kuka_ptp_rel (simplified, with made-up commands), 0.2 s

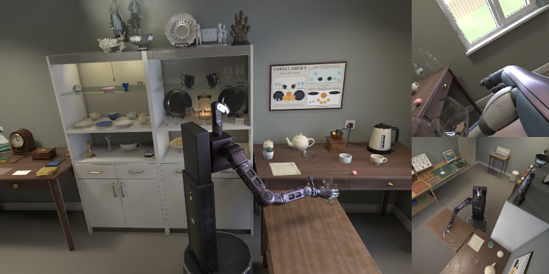R joints 10 46 -5 80 22 -16 103, 592 -424 825, 83 45 -33, 48 -88 1, 81, tips 12 -11 103, 18 87 105, 3 91 105, -11 91 101, -23 86 87. Torso joints 592. Base. Camera -724 -1503 1790, 39 85 -35, 90 -44 -6

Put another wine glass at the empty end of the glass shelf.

PTP_REL {A1 4.81, A2 -5.25, A3 -1.83, A4 -8.31, A5 -0.43, A6 8.04, A7 -1.30}
